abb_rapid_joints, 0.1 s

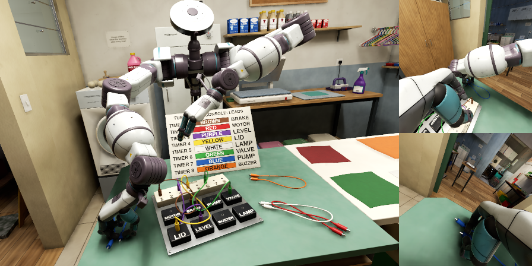R joints 101 25 -111 52 69 -89 128, 882 -349 1, 0 0 -100, -9 -100 0, 0, tips 24 43 133, 27 69 135, 9 55 79. L joints 129 30 -120 107 86 -21 63, 672 -113 247, -23 -44 -87, -88 48 -1, 16, tips 22 -33 153, 23 -84 155, 9 -54 93. Torso joints 511. Base. Camera 1442 -127 536, -93 8 -35, 11 99 -7
T_ROB_R: MoveAbsJ [101.2,24.7,-110.8,51.7,69.1,-89.1,128.2], vmax, fine, tool0;
T_ROB_R: g_MoveTo 0.0;
T_ROB_R: Set_thumb [23.6,42.6,133.3];
T_ROB_R: Set_index [27.3,69.1,135.5];
T_ROB_R: Set_middle [8.6,55.3,78.7];
T_ROB_L: MoveAbsJ [129.3,30.3,-120.1,107.2,86.3,-21.5,63.1], vmax, fine, tool0;
T_ROB_L: g_MoveTo 16.0;
T_ROB_L: Set_thumb [21.5,-32.5,153.3];
T_ROB_L: Set_index [23.0,-83.6,154.9];
T_ROB_L: Set_middle [8.9,-54.2,92.5];
Set_torso [510.5];
Set_base [0.0,0.0,0.0];

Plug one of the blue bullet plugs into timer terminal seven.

T_ROB_R: MoveAbsJ [102.5,26.5,-110.8,55.6,68.1,-89.1,128.3], vmax, fine, tool0;
T_ROB_R: g_MoveTo 0.5;
T_ROB_R: Set_thumb [24.9,50.3,130.4];
T_ROB_R: Set_index [28.4,62.2,132.5];
T_ROB_R: Set_middle [8.6,55.4,78.7];
T_ROB_L: MoveAbsJ [129.3,30.3,-120.2,107.3,86.0,-21.4,63.5], vmax, fine, tool0;
T_ROB_L: g_MoveTo 17.0;
T_ROB_L: Set_thumb [21.6,-31.9,153.3];
T_ROB_L: Set_index [22.9,-84.3,154.9];
T_ROB_L: Set_middle [8.9,-54.2,92.6];
Set_base [0.1,0.0,0.0];
